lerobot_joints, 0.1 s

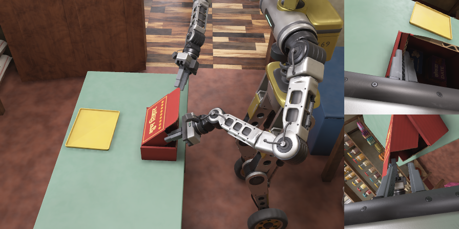R joints 72 43 -102 115 31 -21 147, 429 4 179, 39 74 -54, -48 -34 -81, 26. L joints 29 57 -66 114 -9 -48 84, 490 223 118, 84 -10 -53, -7 -99 7, 2. Torso joints 463. Base. Camera 542 1165 1190, -5 -70 -71, -100 8 -1
{"right_j1.pos": 71.6, "right_j2.pos": 43.4, "right_j3.pos": -102.4, "right_j4.pos": 115.2, "right_j5.pos": 30.9, "right_j6.pos": -21.2, "right_j7.pos": 147.4, "right_grip.pos": 24, "left_j1.pos": 29.4, "left_j2.pos": 57.3, "left_j3.pos": -65.9, "left_j4.pos": 114.4, "left_j5.pos": -8.7, "left_j6.pos": -47.7, "left_j7.pos": 83.5, "left_grip.pos": 2, "t1.pos": 463.2, "forward.pos": 0.0, "left.pos": 0.0, "turn_left.pos": 0.0}

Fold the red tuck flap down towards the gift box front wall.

{"right_j1.pos": 69.9, "right_j2.pos": 46.2, "right_j3.pos": -104.3, "right_j4.pos": 109.4, "right_j5.pos": 38.2, "right_j6.pos": 0.9, "right_j7.pos": 148.4, "right_grip.pos": 24, "left_j1.pos": 29.6, "left_j2.pos": 57.2, "left_j3.pos": -66.0, "left_j4.pos": 114.3, "left_j5.pos": -8.2, "left_j6.pos": -47.6, "left_j7.pos": 83.3, "left_grip.pos": 0, "t1.pos": 463.1, "forward.pos": 0.2, "left.pos": 0.0, "turn_left.pos": 0.0}
